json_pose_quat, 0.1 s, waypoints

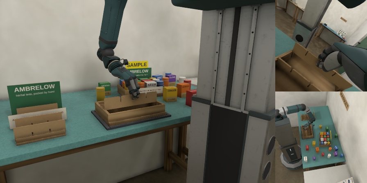R 69 -343 92, -17 22 -96, 11 97 21, 0, tips 17 43 122, 22 57 125, 5 55 124. Base. Camera 582 303 322, -62 -75 -25, -77 64 0
{"arm": {"position": [0.069, -0.343, 0.092], "rotation": [0.092, -0.044, -0.989, -0.109], "gripper": 0.000, "thumb": [0.017, 0.043, 0.122], "index": [0.022, 0.057, 0.125], "middle": [0.005, 0.055, 0.124]}, "base": [0.000, 0.000, 0.000]}

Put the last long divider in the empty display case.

{"arm": {"position": [0.067, -0.342, 0.087], "thumb": [0.017, 0.049, 0.120], "index": [0.022, 0.054, 0.125], "middle": [0.005, 0.052, 0.122]}, "base": [0.000, 0.000, -0.001]}
